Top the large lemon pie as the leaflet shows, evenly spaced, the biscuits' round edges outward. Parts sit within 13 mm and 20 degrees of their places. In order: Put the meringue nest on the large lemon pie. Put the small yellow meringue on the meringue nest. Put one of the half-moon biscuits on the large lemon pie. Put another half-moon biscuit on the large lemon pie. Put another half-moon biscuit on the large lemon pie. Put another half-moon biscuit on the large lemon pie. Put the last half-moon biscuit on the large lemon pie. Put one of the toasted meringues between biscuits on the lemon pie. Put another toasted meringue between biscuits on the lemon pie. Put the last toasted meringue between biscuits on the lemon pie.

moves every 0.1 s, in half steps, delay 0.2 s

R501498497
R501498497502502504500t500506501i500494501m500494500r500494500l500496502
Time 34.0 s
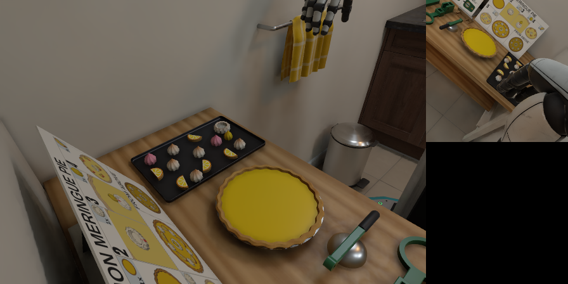C536 R589558471500600500432500427137t521485675i530648677m506649678r482650673l460647646e669480417

R503500496506506508500t500511501i500489501m500488500r500488500l500492504
R501502493511512515500t500511501i500488501m500488500r500488500
R494504487515514522500t500512500i500489500m500488500r500488500
R482510480519518526500t500512500i500489500m500488500r500488500l501497502
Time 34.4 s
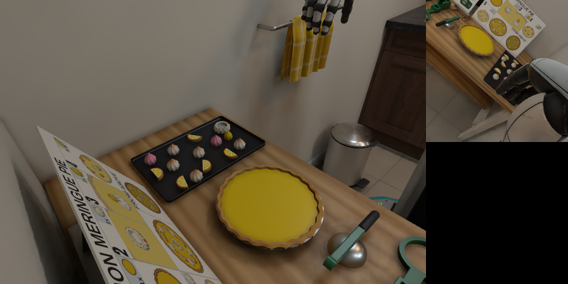C536 R589558471495600504429499430121t521495677i530637678m506638678r482638673l460640649e673479412

R466518474522522532500t500512500i500490500m500488500r500488500l501496502
R450524470521522530500t500512500i500489500m500488500r500488500
R437532466517522527500t500511500i500489500m500488500r500488500l500494503
R426538462516520524500t500510500i500489500m500488500r500488500l500492503
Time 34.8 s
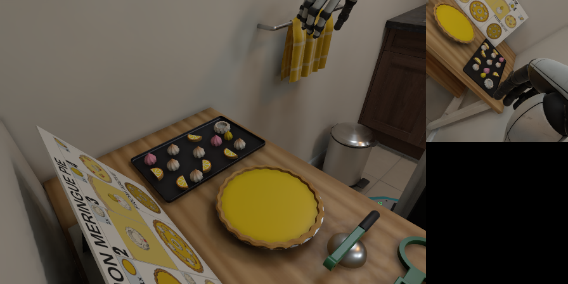C536 R581562467477595520419493442092t521510677i530623678m506623678r482623673l461636652e682478399

R419540461512518521500t500509500i500496500m500495500r500495500l500491503
R415540461510516517500t500502500i500495500m500495500r500496500l500490501
R415542461509516514500t500502500i500496500l499492500
R412542460508514512500t500499500i500499500m500499500l499492499
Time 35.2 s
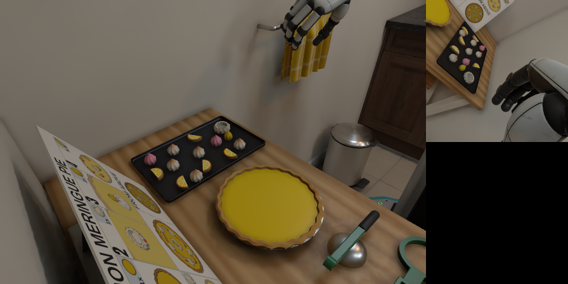C536 R563571460470590532412488454071t521521677i530614678m506613678r482613673l462622656e684478398

R410544459508514507500t500507499i500497499m500498499l500495499
R410542459509516505500t500502500i500499500m500499500l500501499
R411542458509516505500t500503500i500497500l500499500
R422536462508514503500t500499500i500501500m500501500
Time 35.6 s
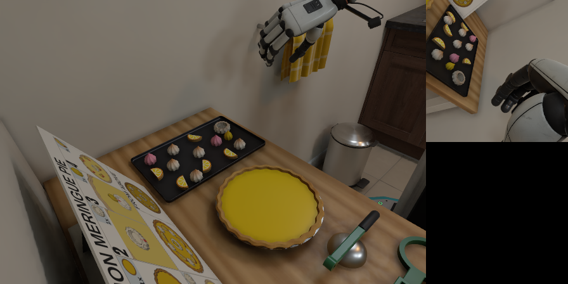C536 R544581454472587541407487465064t521524676i530610678m506609677r482611673l461615655e674478404

R442526470507512501500t500499500i500501500
R451510477508510503500i500501500
R454506478506508504500
R441514473506512504500
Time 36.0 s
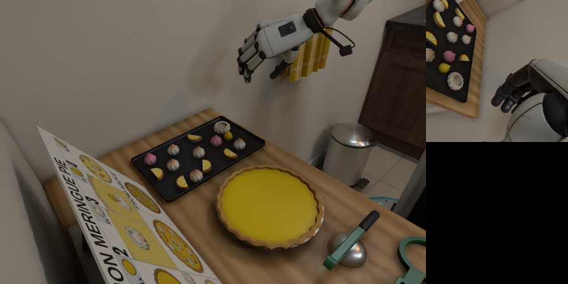C536 R532589449477585548404489473066t521523676i530610678m506610678r482611673l461614655e663480406

R425530467511520504500
R415542461515526504500
R414546459520530504500
R419546461521534503500
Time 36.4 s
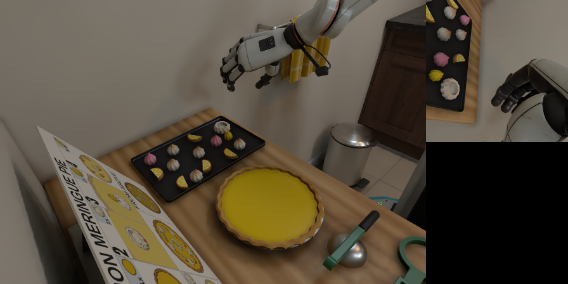C536 R519595444483581556402490485066t521523676i530610678m506610677r482611673l461614655e650484405

R428544466521538503500
R445540473520538504500
R462534480517534503500
R479522488514528502500
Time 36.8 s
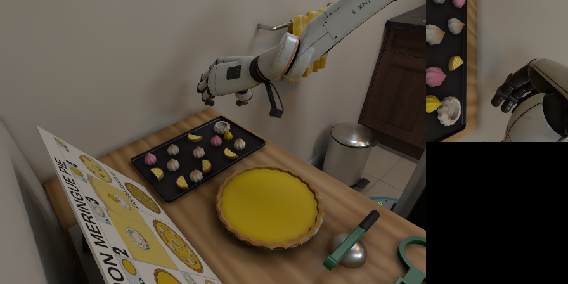C536 R504604438501572569401490512066t521523676i530610678m506610677r482611673l461614655e626498399

R490514494510520502500
R496506495507512501500
hold
R502498499
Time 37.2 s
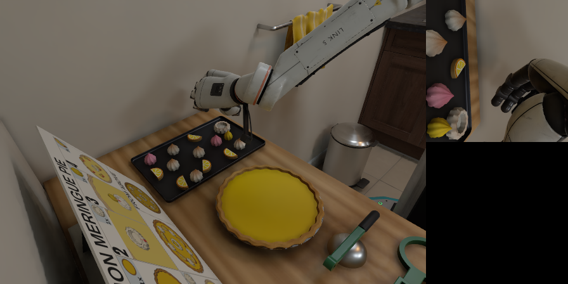C536 R500609436515566573405488530066t521523676i530610678m506610677r482611673l461614655e612512392

hold
hold
hold
hold
R504496500
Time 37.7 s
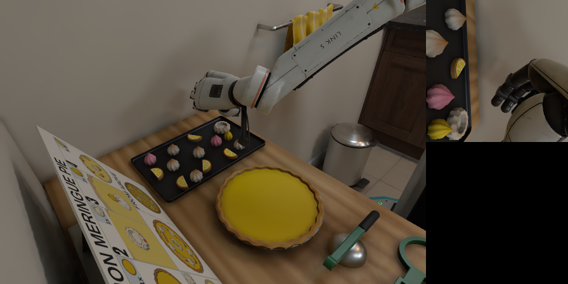C536 R500609436515565574406488531066t521523676i530610678m506610677r482611673l461614655e611513392

hold
R504496500
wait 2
R504508500
R505520497
R506532495
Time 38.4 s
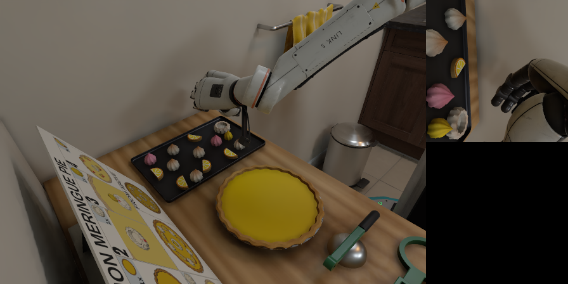C536 R500609436515565574406488531066t521523676i530610678m506610677r482611673l461614655e611513392

R508536494
R509538496
R505534497t500502500i500497500m500498500r500497500l500498500
R504528498i500498500m500500501
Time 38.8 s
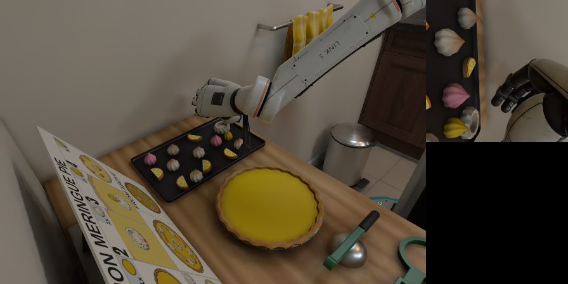C536 R501616435516565574406488531066t521523676i530610678m506610677r482611673l461614655e610516391

R504524498t500503500r500495500l500495500
R502514499t500504500i500496500m500496500r500496500
R503506501t501509500i500490500m500490500r500492500l500492500
Rt502511501i500489500m500487500r500495500l500496500
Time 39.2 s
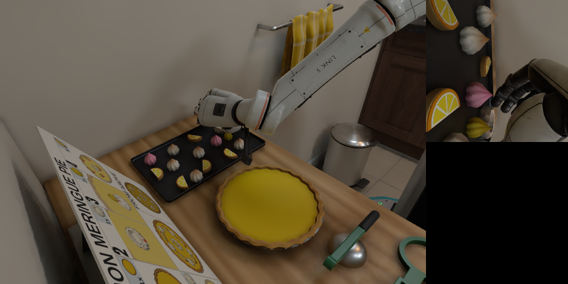C536 R502622435515565574406488531063t520525676i530608678m506610678r482608673l461611655e607519391

R503502501498500501500t503503500i500499500m500499500r500496500l500495500
R503502501t503502500i500500499m500501500r500495500l500495500
Rt504504499i500497499m500500499r500495500l500494500
Rr500498500l500498500
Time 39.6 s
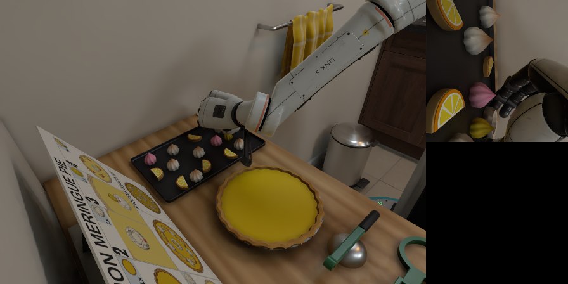C536 R501623435516565574406488531047t518531677i530600678m506599678r482601673l461604655e607519391

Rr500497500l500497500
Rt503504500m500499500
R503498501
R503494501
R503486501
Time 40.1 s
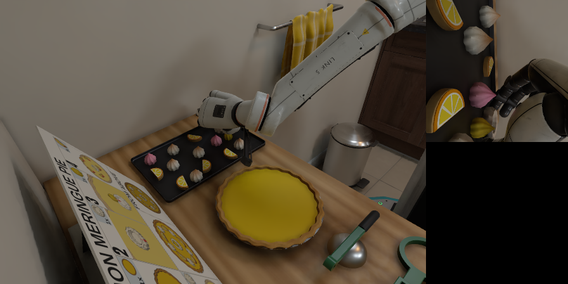C536 R502623435516566574406488531046t518532676i530599678m506599677r482595673l460598655e607519391

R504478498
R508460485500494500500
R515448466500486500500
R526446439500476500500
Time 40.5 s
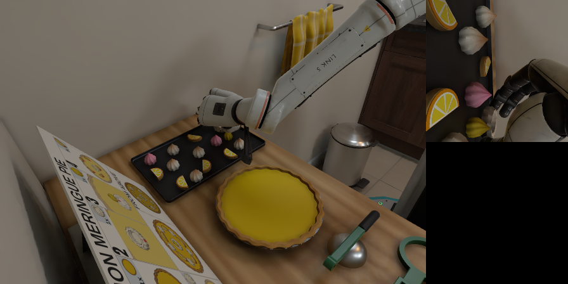C536 R502621435515566574406488531046t520532677i530600678m506599677r482594673l460597655e608518391

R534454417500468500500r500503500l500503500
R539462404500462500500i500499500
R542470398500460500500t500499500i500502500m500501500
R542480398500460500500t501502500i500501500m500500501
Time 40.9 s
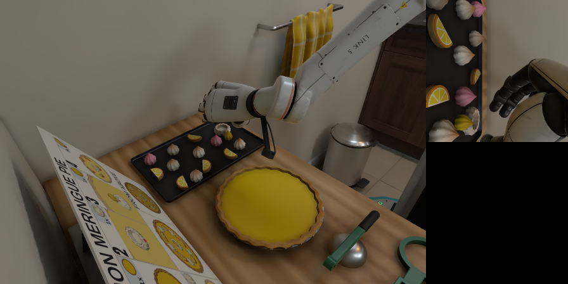C536 R505611422502566576402487514041t521536676i530597677m506599677r482595673l461598655e618506388

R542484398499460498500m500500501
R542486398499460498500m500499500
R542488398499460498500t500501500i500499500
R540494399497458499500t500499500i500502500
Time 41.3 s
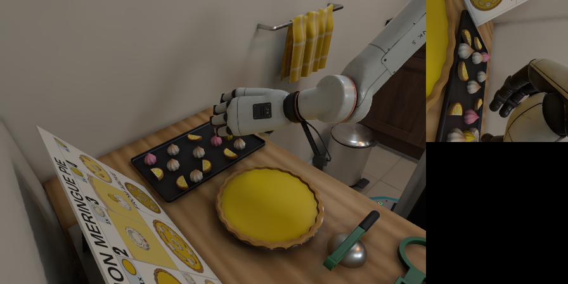C536 R512606400478565573402487482041t522537676i530598677m506599678r482597673l460600655e632495385

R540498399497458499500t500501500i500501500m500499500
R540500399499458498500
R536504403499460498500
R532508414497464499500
